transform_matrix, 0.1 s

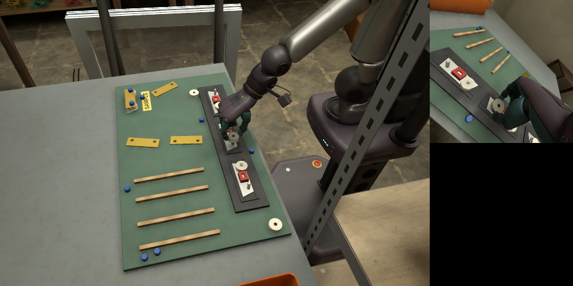R 459 71 67, 0 0 -100, 99 17 0, 15, tips 15 26 124, 16 66 126, 7 45 63, -10 42 56, -22 41 51. Base. Camera 655 669 737, -15 -65 -75, -97 23 1
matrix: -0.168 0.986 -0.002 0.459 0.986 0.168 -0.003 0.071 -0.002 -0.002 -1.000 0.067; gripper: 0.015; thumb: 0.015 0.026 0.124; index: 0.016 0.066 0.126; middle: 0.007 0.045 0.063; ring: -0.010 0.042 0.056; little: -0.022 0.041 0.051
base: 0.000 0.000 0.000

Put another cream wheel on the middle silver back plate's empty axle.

matrix: -0.169 0.986 0.008 0.459 0.986 0.169 0.002 0.072 0.001 0.008 -1.000 0.062; gripper: 0.000; thumb: 0.016 0.038 0.121; index: 0.017 0.055 0.123; little: -0.021 0.041 0.051
